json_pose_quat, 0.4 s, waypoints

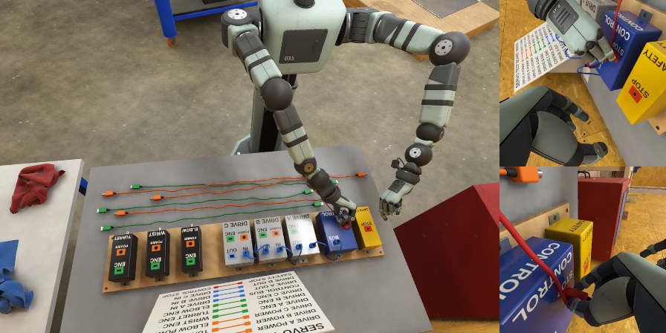R 650 99 908, 68 2 -73, -1 100 2, 1, tips 10 32 103, 13 54 106, 6 37 56, -8 35 50. L 665 221 994, 64 18 -75, -28 96 -1, 20, tips 12 -16 104, 12 -63 106, 5 -36 62, -8 -34 56. Base. Camera 880 -292 1778, -48 10 -87, 12 99 4
{"right": {"position": [0.650, 0.099, 0.908], "rotation": [0.366, 0.001, 0.930, 0.012], "gripper": 0.001, "thumb": [0.010, 0.032, 0.103], "index": [0.013, 0.054, 0.106], "middle": [0.006, 0.037, 0.056], "ring": [-0.008, 0.035, 0.050]}, "left": {"position": [0.665, 0.221, 0.994], "rotation": [0.351, -0.135, 0.925, 0.048], "gripper": 0.020, "thumb": [0.012, -0.016, 0.104], "index": [0.012, -0.063, 0.106], "middle": [0.005, -0.036, 0.062], "ring": [-0.008, -0.034, 0.056]}, "base": [0.000, 0.000, 0.000]}

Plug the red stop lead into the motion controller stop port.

{"right": {"position": [0.651, 0.103, 0.913], "rotation": [0.365, -0.002, 0.931, 0.006], "gripper": 0.022, "thumb": [0.013, 0.016, 0.104], "index": [0.012, 0.063, 0.105], "middle": [0.006, 0.036, 0.063], "ring": [-0.008, 0.034, 0.055]}, "left": {"position": [0.665, 0.222, 0.994], "gripper": 0.021, "thumb": [0.013, -0.016, 0.104], "index": [0.012, -0.064, 0.105], "ring": [-0.008, -0.034, 0.055]}}
